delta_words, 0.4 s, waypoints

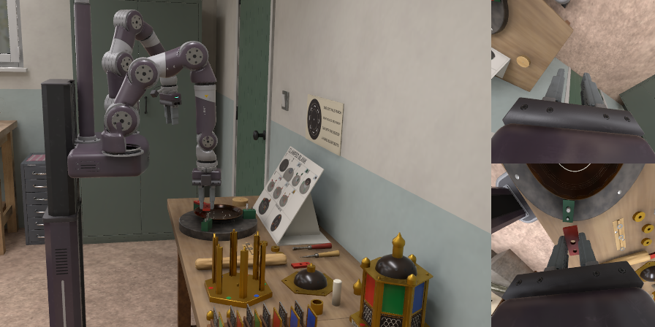R -116 518 1681, 1 100 0, 100 -1 0, 24. L -306 312 2209, 7 100 7, -67 -1 75, 34. Base. Camera 1470, 1 22 98, 100 -3 0

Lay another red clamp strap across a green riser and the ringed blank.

R left 11 up 14 away 10 cw 17 close 24 L right 0 B500500500
